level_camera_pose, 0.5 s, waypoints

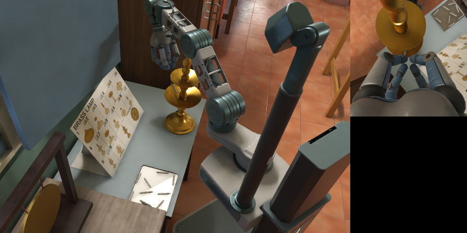R 34 910 1199, 27 89 -36, -94 32 8, 15, tips 0 -17 158, 17 0 157, 0 18 157, -17 0 157. Base. Camera 1217, 5 72 69, 100 -7 0
R508728550527589464406532508015t500500500i500500500m500500500r500500500 B500500500

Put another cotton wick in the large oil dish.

R499722510535591476407530481015t500501499i501500500r499500500
